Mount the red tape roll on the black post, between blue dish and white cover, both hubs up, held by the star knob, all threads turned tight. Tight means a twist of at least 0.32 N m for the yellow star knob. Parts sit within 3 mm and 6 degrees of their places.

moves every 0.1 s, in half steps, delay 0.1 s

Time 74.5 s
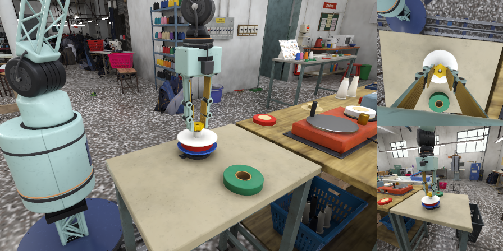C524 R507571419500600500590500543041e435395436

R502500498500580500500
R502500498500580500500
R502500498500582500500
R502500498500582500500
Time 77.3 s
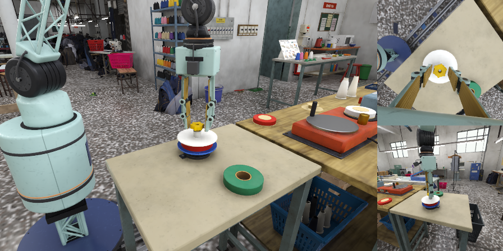C524 R507571419500600500597500475058e435395436

R500500500500420500500
R500500500500418500500
R500500500500418500500
R500500500500420500500
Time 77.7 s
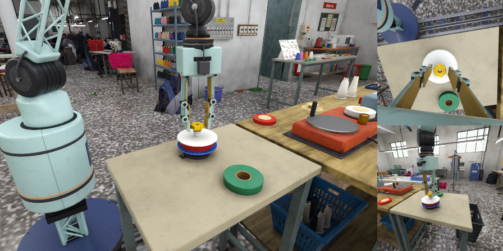C524 R507572419501600500594499534058e435395436

R500500500500420500500
R500500500500420500500
R500500500500420500500
R500500498498420500500
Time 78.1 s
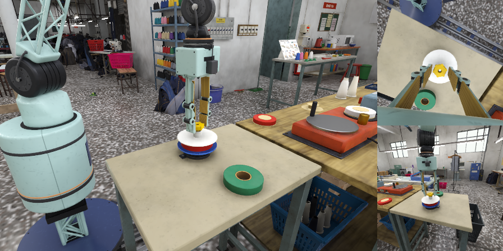C524 R507572419500600500558499581058e435395436

R500500498498418500500
R500500500500418500500
R500500500500420500500
R500500500500420500500
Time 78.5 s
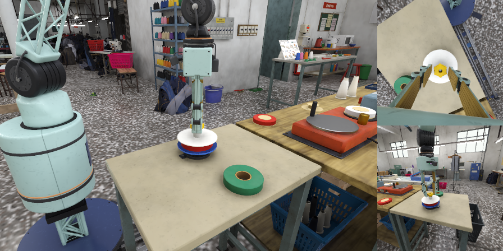C524 R507571419500600500501500600058e435395436

R500500502500420500500
R500500500500420500500
R500500500500420500500
R500500500500420500500
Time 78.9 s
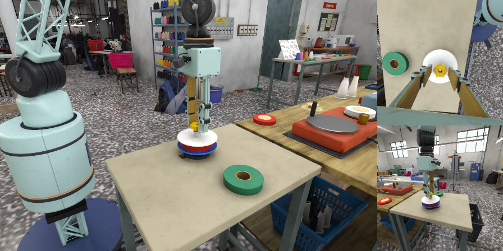C524 R507572419500600500445500583058e435395436

R500500500500418500500
R500500500500418500500
R500500500500420500500
R500500500500420500500
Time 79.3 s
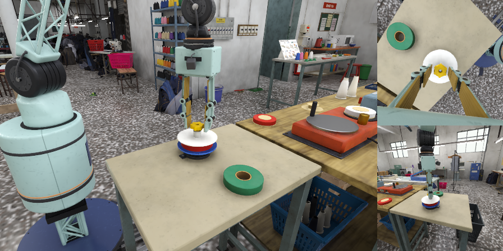C524 R507571419500600500407500537058e435395436

R500500500500420500500
R500500500500420500500
R500500500500426500500
R500500500500442500500
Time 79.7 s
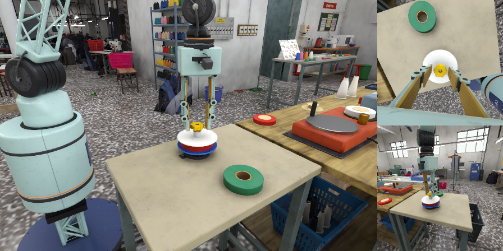C524 R507572419500600500402500478058e436395436

R500500500500460500479
R500500500500478500500
R500500500500492500500
R500500500500498500500
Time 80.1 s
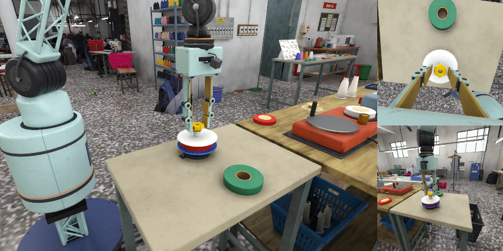C524 R507572419500600500415500448049e436395436

hold
hold
R500500500500500500493
R500500500500500500504
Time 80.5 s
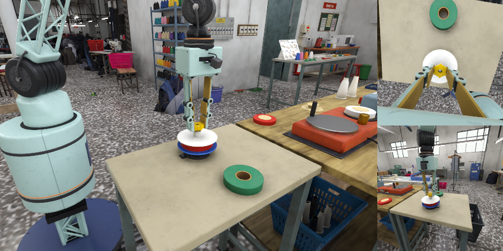C524 R507572419500600500415500447041e436395436

hold
hold
R500500500500518500490
R500500500500538500500
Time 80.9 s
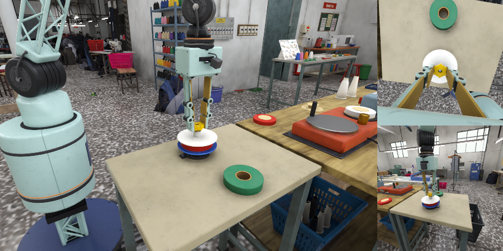C524 R507572419500600500415500447041e436395436

R500500500500560500500
R500500500500574500500
R502500500500580500500
R502500500500582500500
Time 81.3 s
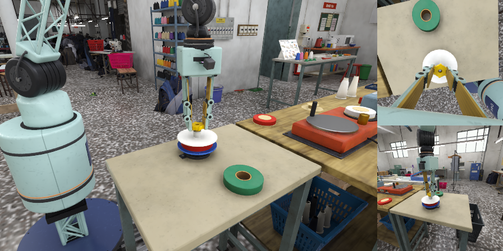C524 R507572419500600500401500485041e435395436

R502500500500582500500
R502500500500582500500
R502500500500582500500
R502500500500582500500
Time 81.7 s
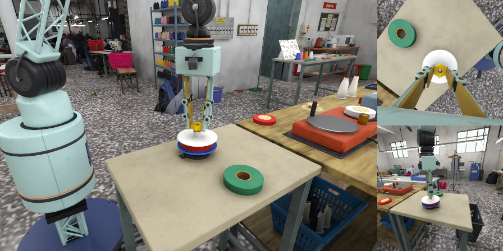C524 R507572419500600500410500544041e435395436

R502500500500582500500
R502500500500580500500
R502500500500580500500
R502500500500582500500
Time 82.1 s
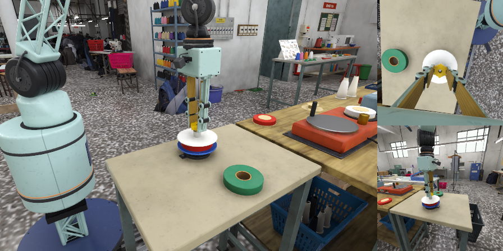C524 R507572419500600500451500587041e435395436

R502500500500582500500
R502500500500582500500
R502500500500582500500
R502500500500582500500
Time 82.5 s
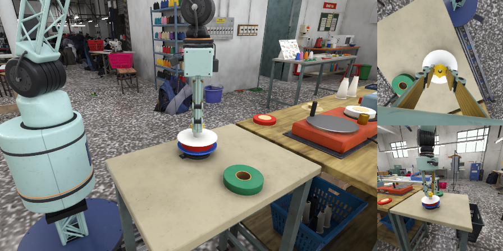C524 R507572419500600500510500599041e435395436

R502500500500582500500
R502500500500582500500
R502500500500582500500
R502500498500580500500
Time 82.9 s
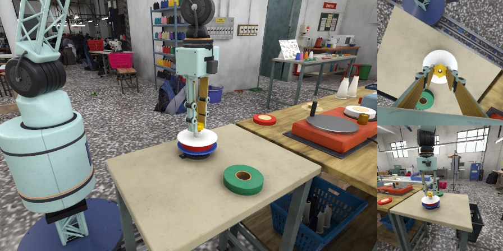C524 R507572419500600500560500580041e435395436

R502500498500574500500
R502500500500568500500
R502500500500554500500
R502500498500542500500
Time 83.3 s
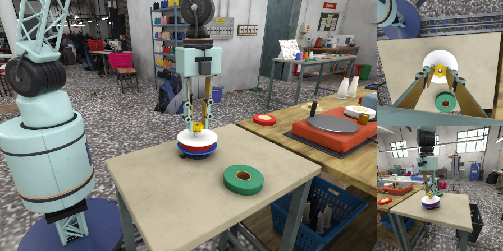C524 R507572419501600500596500529041e435395436

R502500498500538500500
R502500498500538500500
R502500500500538500500
R502500498500536500500
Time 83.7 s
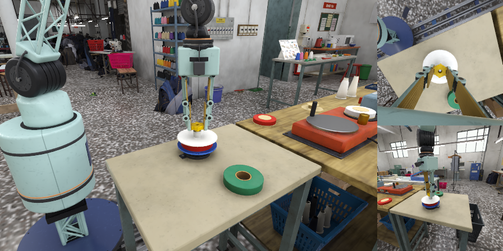C524 R507572419501600500600499499041e435395436

R502500498500536500500
R502500498500536500500
R502500500500534500500
R502500498500528500500
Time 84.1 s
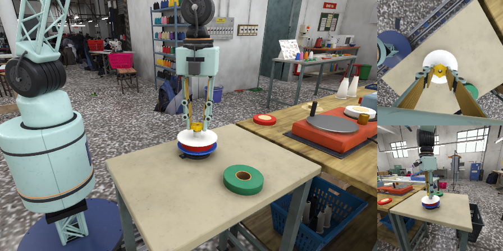C524 R507572419500600500596499474041e435395436

R500500498500518500500
hold
hold
R502500500500506500521
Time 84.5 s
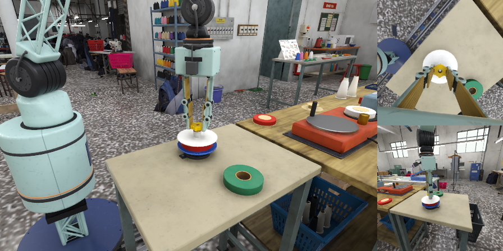C524 R507572419500600500593499463041e435395436

R502500498500508500500
R502500498500508500500
R500498498
R498494500500504500500
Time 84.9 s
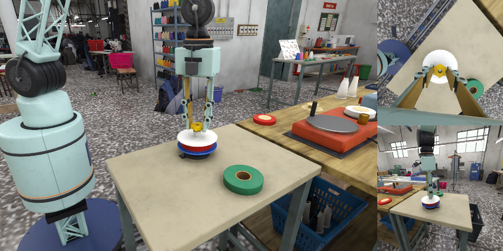C524 R508572419501600500592499460052e436395436

R500492500
R500486500
R500474500
R500454500
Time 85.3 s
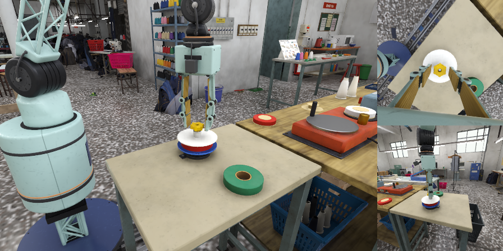C524 R507570419501600500591499459062e434394436

R500434500
R500424502
R500428500
R500448500
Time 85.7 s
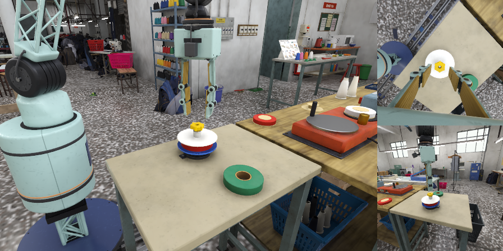C524 R507557419501600499591499459062e425390438

R502468500502500502500
R502488500
hold
hold
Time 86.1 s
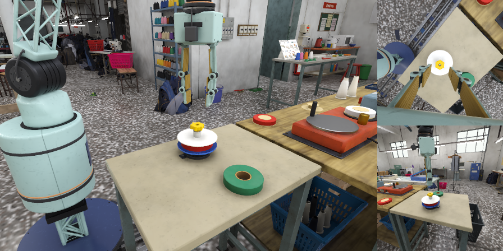C524 R507549419500600500591500459062e420388439

R500500500
hold
hold
hold
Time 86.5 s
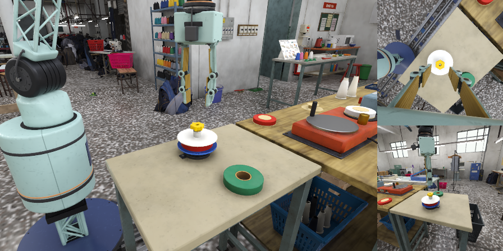C524 R507549419500600500591500459062e420388439

hold
hold
hold
hold
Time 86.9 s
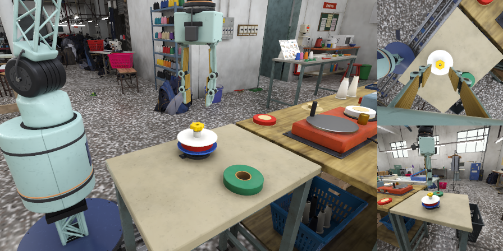C524 R507549419500600500591500459062e420388439

done
